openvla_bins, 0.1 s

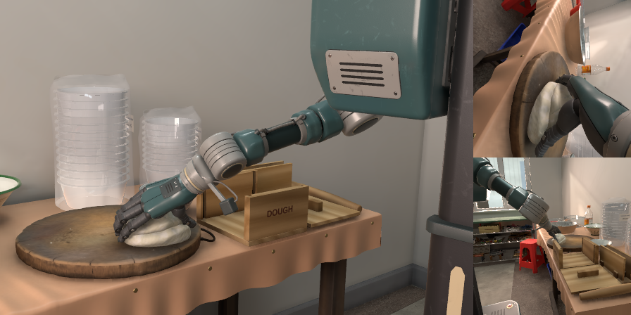R -164 152 1183, -26 70 67, -90 8 -43, 96, tips 12 -31 111, 21 119 116, 4 121 117, -13 120 114, -28 113 96. Base. Camera 446, 2 -98 -21

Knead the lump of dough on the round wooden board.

128 128 128 128 128 128 255 128 124 126 128 124 130 128 123 130 128 124 130 128 124 131 128 128 128
